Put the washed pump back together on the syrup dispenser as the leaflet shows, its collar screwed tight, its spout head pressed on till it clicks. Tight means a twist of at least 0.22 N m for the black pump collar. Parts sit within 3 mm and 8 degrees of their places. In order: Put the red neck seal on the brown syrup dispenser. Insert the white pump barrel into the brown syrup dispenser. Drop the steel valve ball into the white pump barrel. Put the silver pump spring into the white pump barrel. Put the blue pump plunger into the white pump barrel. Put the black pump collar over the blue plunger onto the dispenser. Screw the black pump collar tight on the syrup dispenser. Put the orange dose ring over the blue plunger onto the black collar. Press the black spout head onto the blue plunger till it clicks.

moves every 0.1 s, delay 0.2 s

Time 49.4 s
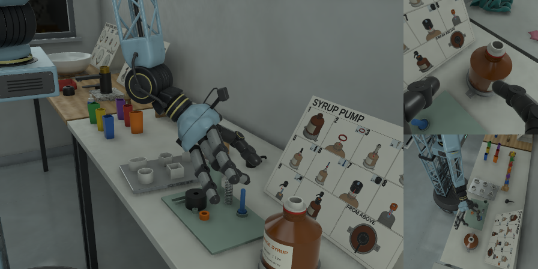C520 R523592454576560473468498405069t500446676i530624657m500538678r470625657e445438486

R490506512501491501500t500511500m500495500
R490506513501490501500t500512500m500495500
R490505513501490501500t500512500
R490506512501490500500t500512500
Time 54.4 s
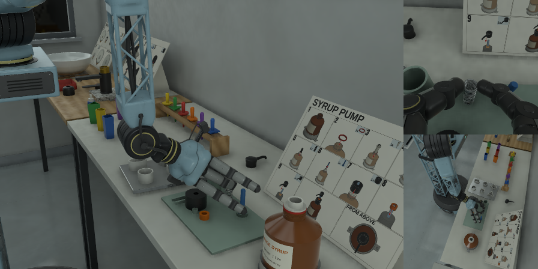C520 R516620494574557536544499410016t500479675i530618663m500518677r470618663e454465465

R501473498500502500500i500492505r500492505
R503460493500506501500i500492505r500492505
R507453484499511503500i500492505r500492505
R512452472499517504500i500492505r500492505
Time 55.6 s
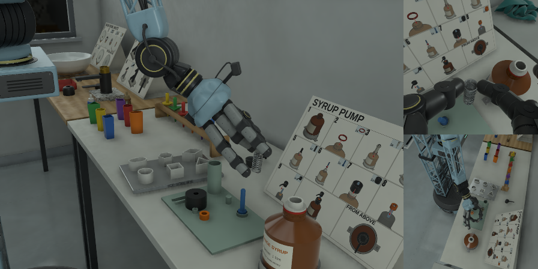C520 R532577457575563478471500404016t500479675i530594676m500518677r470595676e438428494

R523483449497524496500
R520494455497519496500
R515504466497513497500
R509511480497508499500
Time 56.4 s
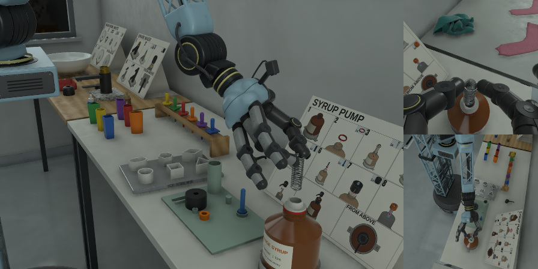C520 R544575431563557447436501423016t500479675i530594676m500518677r470595676e452436505

R500501500
hold
hold
R500505500498500501500
R501509500497500501500
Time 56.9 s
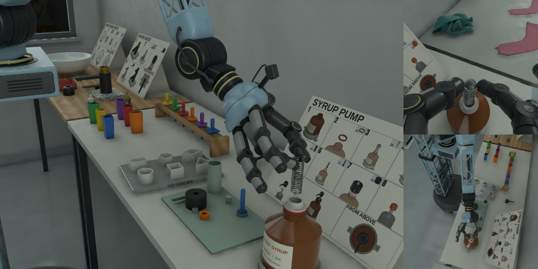C520 R544575430563556447436500424016t500479675i530594676m500518677r470595676e453437505

R502511500
R501509500
R499510500
R500512501
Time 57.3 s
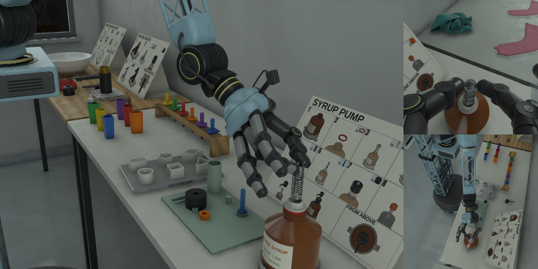C520 R544579430563556445436498424016t500479675i530594676m500518677r470595676e456440506

R501517500
R500521500
R499521500
R500517500
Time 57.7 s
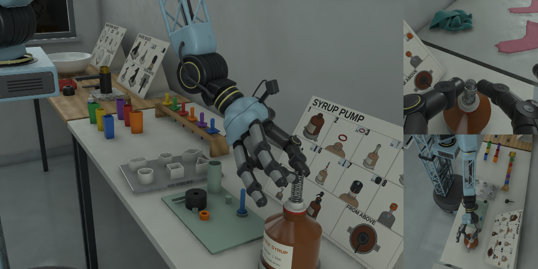C520 R544586430563556445436498424016t500479675i530594676m500518677r470595676e460445504

R499512500
R500507500
R500503500
hold
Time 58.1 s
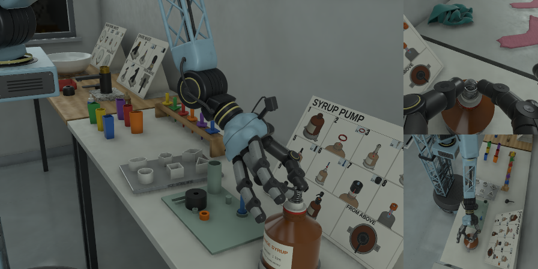C520 R544591430563556445435498424016t500479675i530594676m500518677r470595676e463449502

hold
R499499500t500506498m500489496
Rt500502499m500496499
Rt500499500m500501500
hold
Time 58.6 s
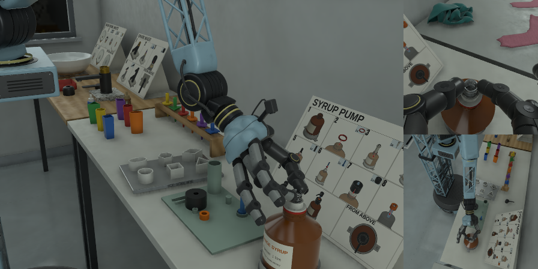C520 R544592430563556445435498424016t500479675i530594676m500518677r470595676e463449502

Rt500499500m500501500
Rt500499500
Rt500497500i500504498m500503500r500504498
Rt500495500m500505500
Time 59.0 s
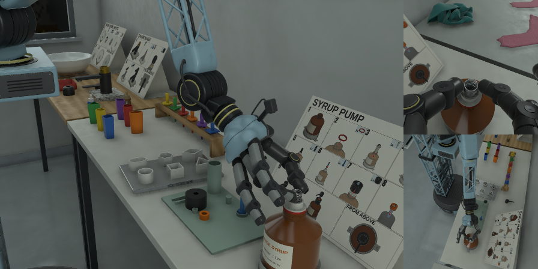C520 R544592430563556445436498424020t500477675i530594676m500521678r470595676e463449502

Rt500496500i500507497m500504500r500506497
Ri500516492r500514492
R500499500i500519489r500520488
R496494503t500499500i500518488r500519488
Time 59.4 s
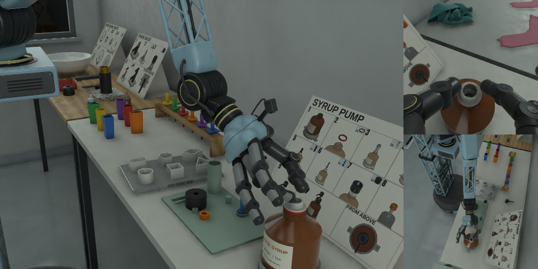C520 R544592430563556445436498424028t500473676i530603672m500525678r470603672e463449502

R491488508t500501500i500514489m500499500r500514489
R483483518500498500500t500501500e488481512
R476484528500496500500t500507498i500502498m500490497r500502498e483477512
R471495538500494501500t500500501i500502498m500499500r500504496e485481508
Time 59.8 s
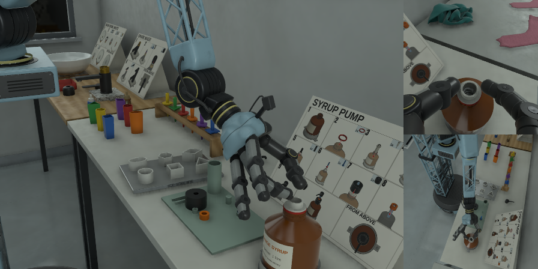C520 R540588434563556446436498423028t500473676i530623659m500524678r470620661e460444505

R469507545501492500500t500502501m500499501e492490503
R471518548501490500500t500508497i500498502m500488496r500503497
R473526549501488500500t500501500i500501499m500500501r500505495
R474530547501488500500r500505496
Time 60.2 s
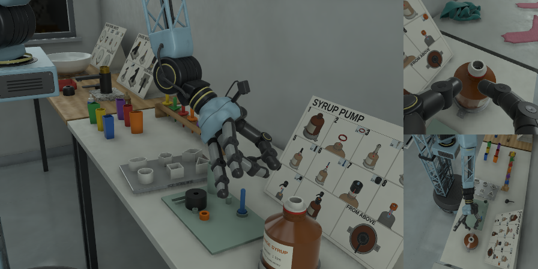C520 R529588449568556452443498418022t500476676i530624657m500521678r470620661e456439507

R476533546501488499500
R478534545501489499500
R481536544501489499500m500501500r500504496
R486534537501491499500
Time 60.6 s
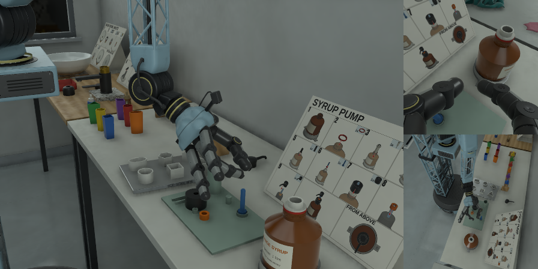C520 R519600469575556464457498410020t500477676i530624657m500520678r470622660e463447505

R492530529500494499500e524533504
R498522518500496499500r500504496e518525506
R503516509r500503497e511517502
R505509502e505509498
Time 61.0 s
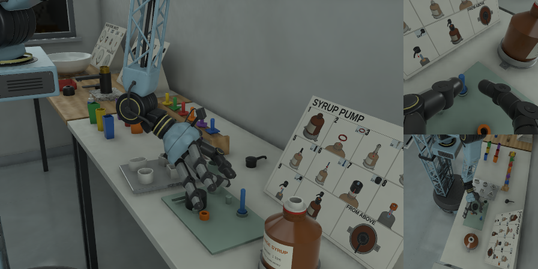C520 R514613483579555472467499405021t500477676i530625657m500521678r470621660e473461506

R505505499e503505498
Re501501499
R501501500r500503497
hold
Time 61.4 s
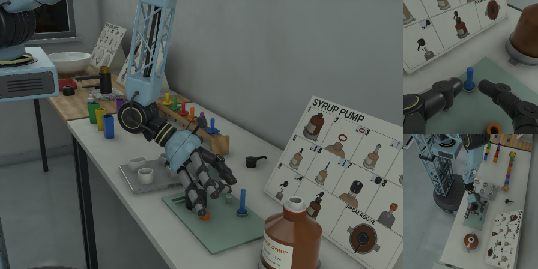C520 R516617484579555473468499405021t500477676i530625657m500521678r470621661e474463506

hold
R507504497r500503497
R514510495
R517512494r500503497
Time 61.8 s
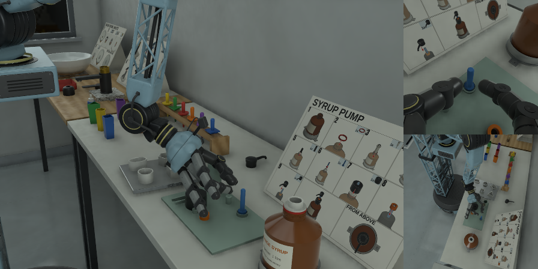C520 R517617484579555473469499405021t500477676i530625656m500521678r470619662e475464506

R514511495r500506494
R510507497
R506504498
R503502499
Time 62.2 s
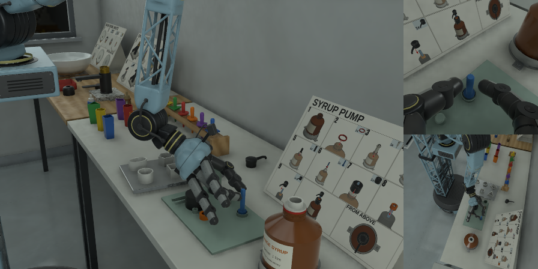C520 R523622482579555473469499405021t500477676i530625656m500521678r470618663e476468505

hold
hold
hold
Rt500503500m500496500
